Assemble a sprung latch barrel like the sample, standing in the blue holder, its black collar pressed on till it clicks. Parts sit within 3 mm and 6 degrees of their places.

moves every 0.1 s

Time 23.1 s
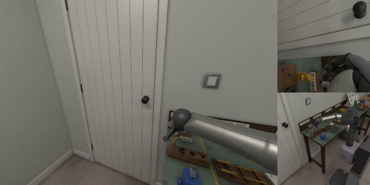C517 R548587350538592507481500598025t512514604i513565606m505536562r492534555e573541260

R499505508
hold
hold
R499500500
hold
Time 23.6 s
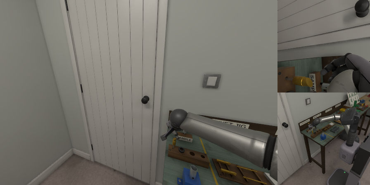C517 R548589354539592507482500598025t512514604i513565606m505536563r492534555e571541262

Rt500504500i500495500
R499504499t500505500
R499509499t500505500i500495500
R499514499500500501500t500504500i500494500e504505502
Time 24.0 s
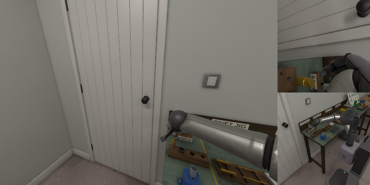C517 R548590354539592507482500598018t513518604i513561606m505536562r492534555e571542262

R499515500t500504500i500494500e505506503
R500513500t500504500i500494500e504505502
R499510499t500504500i500494500e502503502
Rt500504500i500494500e501502501
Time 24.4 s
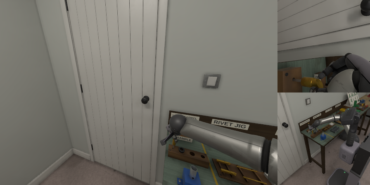C517 R548595354538592507482500598010t513522604i513553606m505536562r492534555e572543263

Rt500504500i501494500
Rt500504500i501494500
Ri501495500
Rt500504499i500494498m500500499
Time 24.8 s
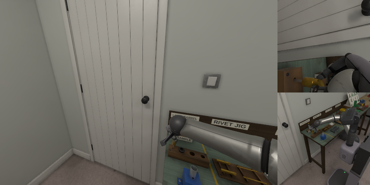C517 R548596354538592507482500598006t513524605i513549607m505536562r492534555e573543263

Rt501509497i501490496m500500498r500500498
R500500500t501514495i502487494m500500497
Ri502488495r500500497
Rt501515496i502487495m500500497
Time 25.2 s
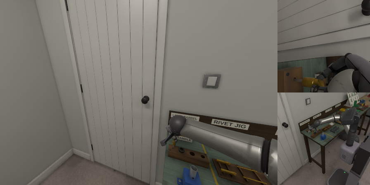C517 R548596354538592507482500598005t513525604i513548605m505537560r492534553e573544263

Rt501514496r500500498
Rm500500497r500500498
R499498500
R499491500m500500497r500500498
R499482499
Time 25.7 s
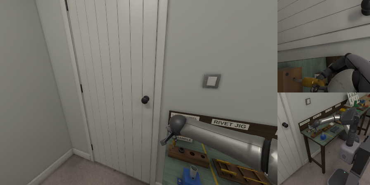C517 R548595354538592507482500598005t513526604i513548605m505537556r492534550e572543263

R499472499m500500498r500500498
R499466499t502513496m500500498r500501498
R498458499
R499452496e495491494
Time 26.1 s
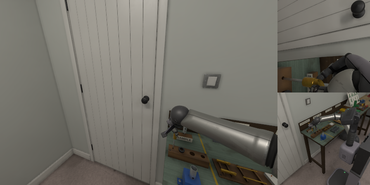C517 R548586354538592507482500598005t513525604i513548605m505537554r492534548e571541262

R501451485m500501499r500501499e501489485
R504454470e509486475
R507460456e517485464
R508467446e522486457
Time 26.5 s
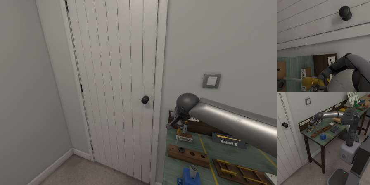C517 R549571346538592507482500598005t513525604i513548605m505538553r492535547e573537255

R509474443e524490455
R509480445e523494456
R507487454e519498464
R505493465
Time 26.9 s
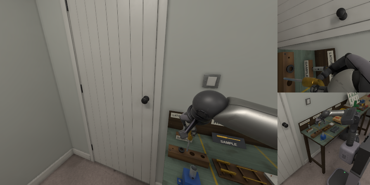C517 R552564328538592507482499598005t513525604i513548605m505538553r492535547e580534241

R502498479
hold
hold
R499499499
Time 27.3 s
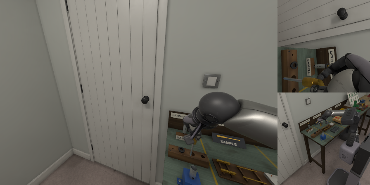C517 R553564324538592507482500598005t513525604i513548605m505538553r492535547e583535237

hold
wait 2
R499500492500501499500
R499501485500501498500
R499502480500501497500
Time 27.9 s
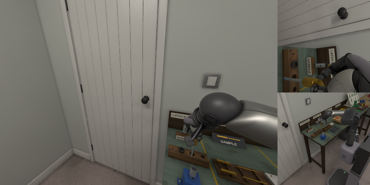C517 R553564322539592507483500599005t513525604i513548605m505538553r492535547e583535235

R499505481
R499509487
R499516494
R499525498
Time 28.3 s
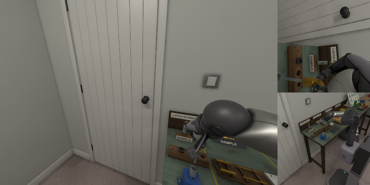C517 R553566318541591507483500599005t513525604i513548605m505538553r492535547e585535232

R499533499e508508503
R499538500e508509504
R499540500e508509505
R499537500e506508505
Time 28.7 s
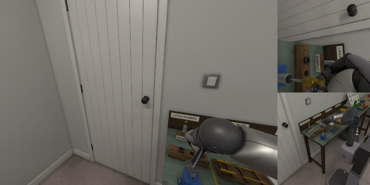C517 R553578317541591506484500599005t513525604i513548605m505538553r492535547e587537233

R499531500
R498521500
hold
hold
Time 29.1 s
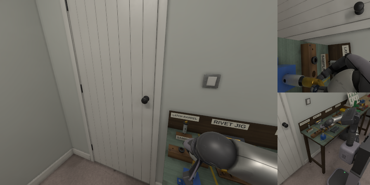C517 R553586317541591506484500599005t513525604i513548605m505538553r492535547e588539234

hold
hold
R499501499
R498503499499500499500
R498505499
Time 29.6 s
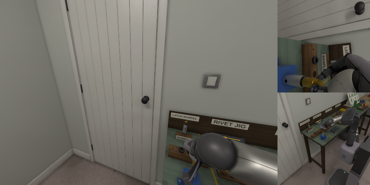C517 R553587317541591506483500599005t513525604i513548605m505538553r492535547e588539234

R498507499
R499509500500500500500
R499511500
R499512500
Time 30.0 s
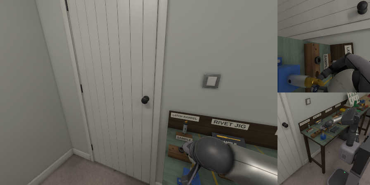C517 R553590317541591506483501599005t513525604i513548605m505538553r492535547e588539235

R499512500
R499509500
hold
hold
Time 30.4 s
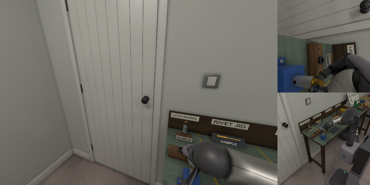C517 R553593317541591506484501599005t513525604i513548605m505538553r492535547e588540236

hold
hold
R499500500t500507498i501493498
Rt500501500i500499500
Rt500498500i500501500
